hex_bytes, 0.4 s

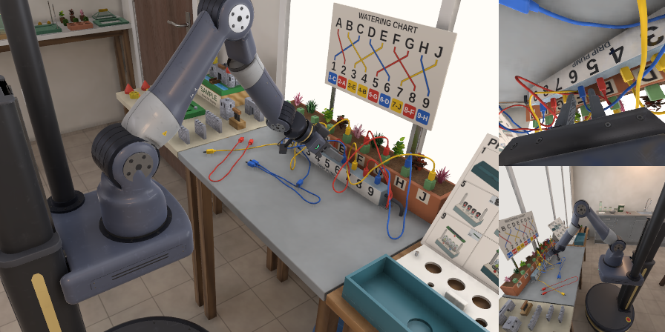R 263 631 1086, 77 62 16, -20 0 98, 26. Base. Camera 1532, 1 53 85, 100 -1 0

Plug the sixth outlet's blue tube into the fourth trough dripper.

81180E650A0C7806A8C3F800800800
